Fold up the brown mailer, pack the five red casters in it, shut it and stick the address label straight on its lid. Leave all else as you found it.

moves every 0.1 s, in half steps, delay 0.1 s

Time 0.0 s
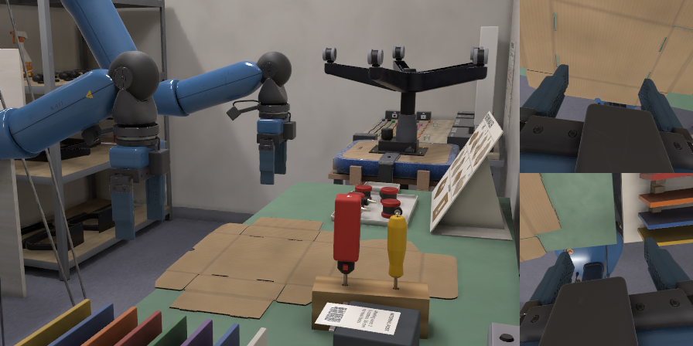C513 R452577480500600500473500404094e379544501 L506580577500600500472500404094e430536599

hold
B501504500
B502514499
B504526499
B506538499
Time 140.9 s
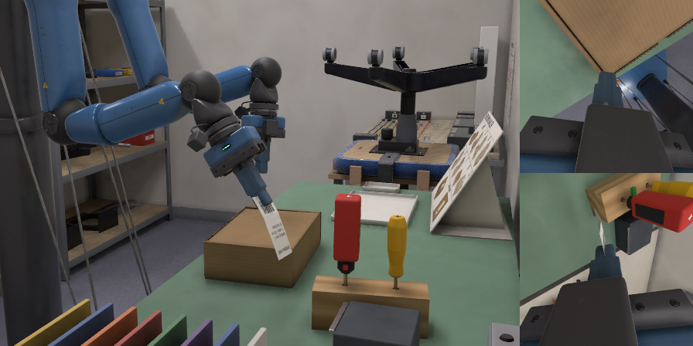C513 R501576510549582470580444479000e401545559 L499583606495598483412488454000e433541653

R514496605503498492500
R512500604506498492500
R510504603506496492500
R512504604505496493500
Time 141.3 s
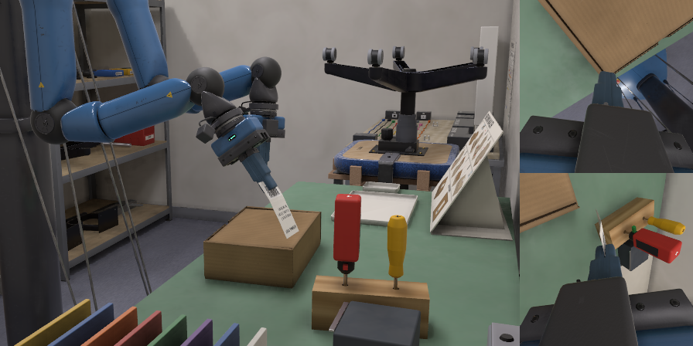C513 R504575536555579472577440478000e394545560 L499583606495598483412488454000e433541653

R509506605505496493500
R509508605505496493500
R507512603506496495500
R508514596506496495500
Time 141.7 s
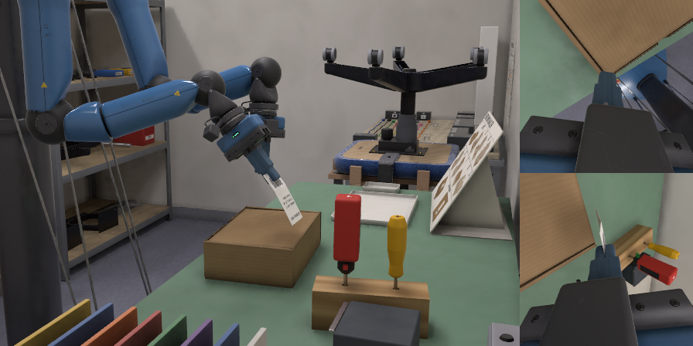C513 R507576556559577475574437478000e394545559 L499583606495598483412488454000e433541653

R504520567506494495500
R503524537507494497500
R501518516
hold
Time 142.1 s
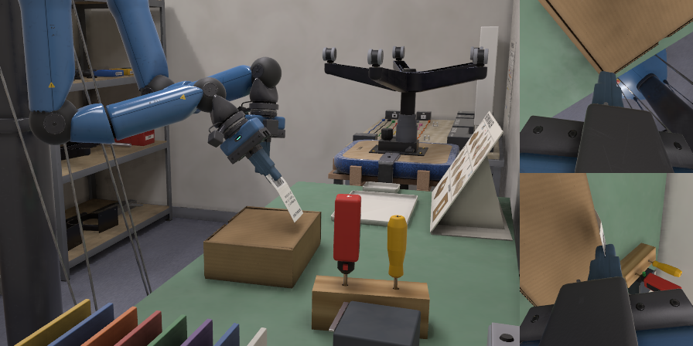C513 R508580571562576480573435478000e396545559 L499583606495598483412488454000e433541653

hold
hold
R496510502
R490520503
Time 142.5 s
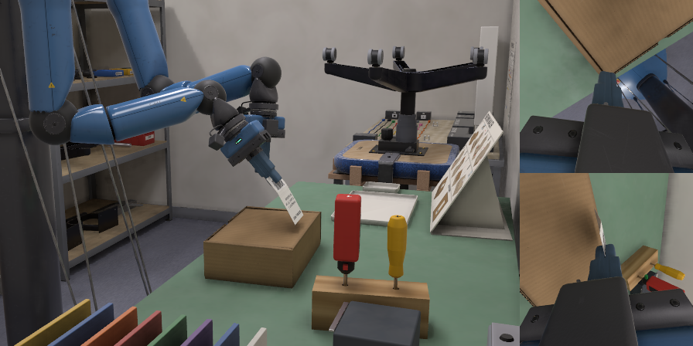C513 R508581572562576481573435478000e396545559 L499583606495598483412488454000e433541654

R482526504500498503500
R473528508 L502502497
R467528508500500500500 L513510478
R469528510 L527520455
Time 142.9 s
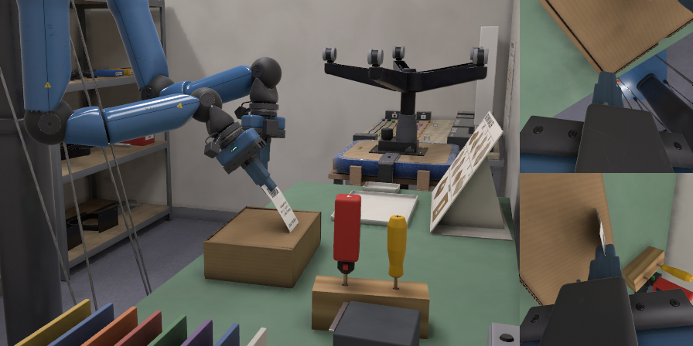C513 R504587573561577482574436478000e393545558 L500584606495598483412488454000e434541653

R473532508 L540528433502502501500
R475536507 L551530418
R482538504 L555528409
R487538505 L553526408
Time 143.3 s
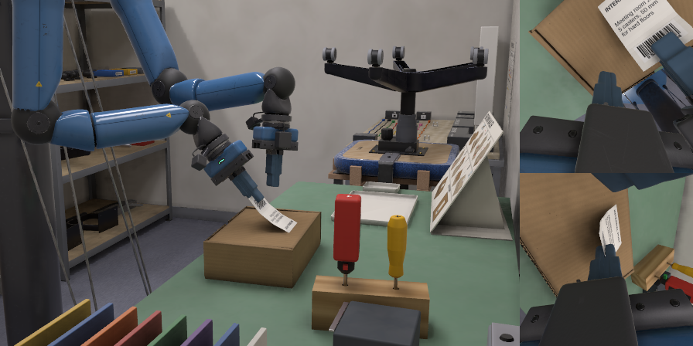C513 R498594575561577481573436478000e388545555 L507589592494599484412487455000e444535644

R489534502 L533526406498498496500
R492526501 L509528408
R496514502 L487538435
L475542465498500499500
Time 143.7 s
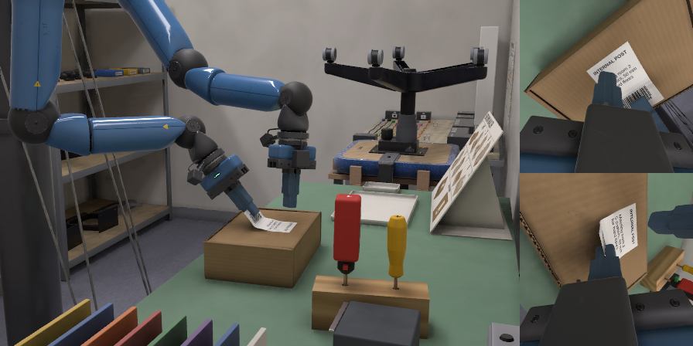C513 R496601576561577482573436478000e387544554 L515596572495599484412488454000e456522629

R500500500 L481536489
L492526497
R500496500 L500518500
R500492500500500500512 L500514500
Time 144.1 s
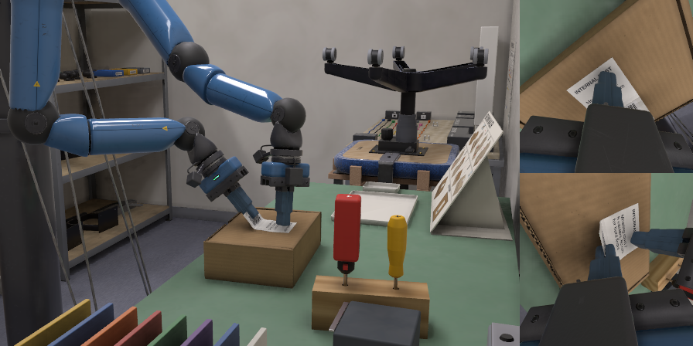C513 R495602576562577482573436478000e387544555 L511604567495599484412488454000e457519626

hold
hold
hold
hold
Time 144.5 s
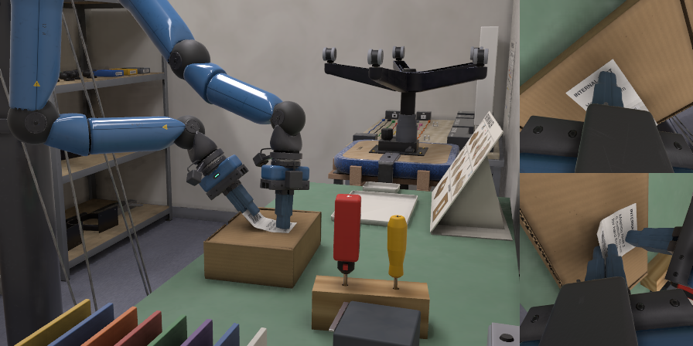C513 R495601576562577481573436478012e387544555 L511605567495599484412488454000e457518625

hold
R499496502
R487482505
R474468506 L500504500
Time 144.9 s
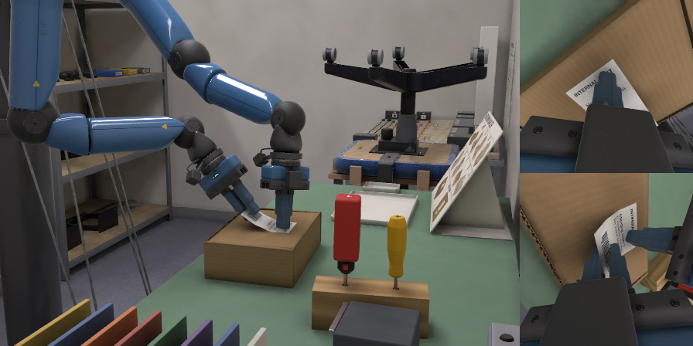C513 R495600576562577482573436478012e387544554 L511605567495599484412488454000e457518625

R466464496502498497500 L499494502
R462468481503498492540 L493484503
R459468454503498495540 L477484505
R457464433502498501540 L459494510
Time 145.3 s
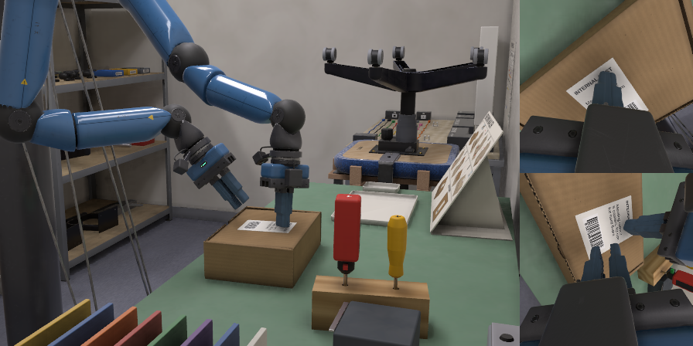C513 R488593575564575483572434478012e379542550 L510604567495599484412488454000e456521627

R457460425499500504540 L459506513
R458454428498502506534 L467512511
R458450431498504503500 L484514506
R460448435497502500500 L496514502
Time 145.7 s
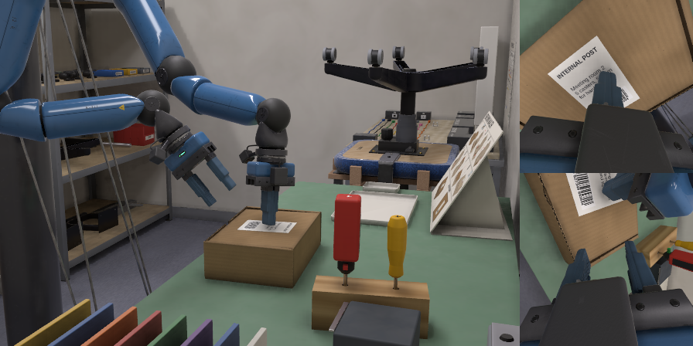C513 R478584559562577484574436478052e364538553 L502604570495599483412488454000e448528632

R465454448 L501508498
R472466460497502500500 L500504500
R485482477 L500494500
R497494493 L497484500
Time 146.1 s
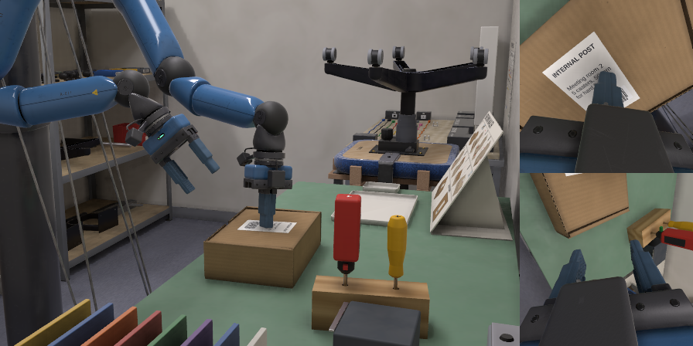C513 R470574548561577482574436478060e354533562 L502605570495599483412488454000e447528632

R500500500498500499500 L485478504
R500500500 L471482509
L465494512
L465504512
